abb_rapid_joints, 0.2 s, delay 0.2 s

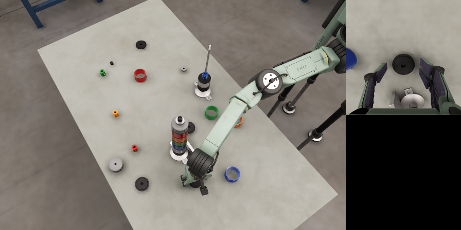R joints 15 95 -109 37 -72 83 -51, 928 39 28, -1 0 -100, 95 -32 -1, 78. Torso joints 616. Base. Camera 1137 211 1117, -24 -38 -89, -84 55 -1
MoveAbsJ [14.5,94.5,-109.1,37.4,-71.7,82.5,-50.8], vmax, fine, tool0;
g_MoveTo 78.3;
Set_torso [616.3];
Set_base [0.0,0.0,0.0];

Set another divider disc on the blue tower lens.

MoveAbsJ [14.5,93.9,-109.2,37.3,-71.9,81.9,-50.8], vmax, fine, tool0;
Set_base [0.1,-0.1,0.0];
